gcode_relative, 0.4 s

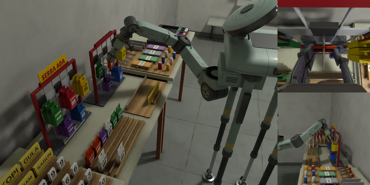R 823 -105 1016, 49 -6 -87, -12 -99 0, 51. Base. Camera 368 1159 1729, 18 -79 -59, -97 -23 0

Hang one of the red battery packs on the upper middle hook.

G91 G1 X12.2 Y-0.7 Z-2.1 A0.0 B0.0 C0.0 S48.4
